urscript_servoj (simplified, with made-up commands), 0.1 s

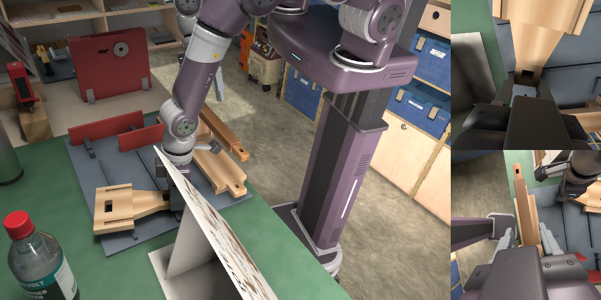R joints -29 45 -3 109 -128 -32 60, 395 103 217, -10 42 -90, 97 23 0, 54. L joints 8 58 22 76 4 19 -15, 516 249 53, 9 -1 -100, -7 -100 0, 47. Torso joints 872. Camera 594 810 656, -26 -73 -63, -95 30 4
right: servoj([-0.5074, 0.7878, -0.0439, 1.8983, -2.2422, -0.5584, 1.0555])
right: rq_move(110)
left: servoj([0.1397, 1.0173, 0.3886, 1.3229, 0.0631, 0.3251, -0.2702])
left: rq_move(128)
set_torso([0.872])

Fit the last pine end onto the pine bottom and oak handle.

right: servoj([-0.5071, 0.7887, -0.0441, 1.8972, -2.2429, -0.5587, 1.0562])
left: servoj([0.1401, 0.9998, 0.3918, 1.3355, 0.0678, 0.3174, -0.2700])
left: rq_move(130)
